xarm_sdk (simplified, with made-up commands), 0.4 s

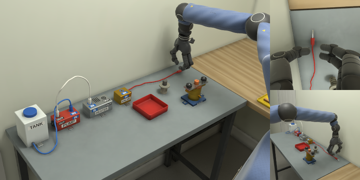R 912 -708 56, 4 -6 -100, -98 19 -5, 26, tips 0 -25 158, 15 24 160, -15 24 160. Base. Camera -104 751 1072, 56 -61 -56, -70 -71 6
arm.set_servo_cartesian([911.9, -707.7, 56.4, -177.1, -2.9, -101.3])
arm.set_gripper_position(146)
arm.move_thumb(0.0, -24.9, 158.4)
arm.move_index(15.2, 23.5, 160.2)
arm.move_middle(-15.2, 23.9, 160.2)
base.move(0.0, 0.0, 0.0)

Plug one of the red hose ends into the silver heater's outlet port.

arm.set_servo_cartesian([916.4, -718.2, 34.2, -179.4, -6.9, -98.8])
arm.set_gripper_position(144)
arm.move_index(15.2, 23.3, 160.0)
arm.move_middle(-15.2, 23.7, 160.1)
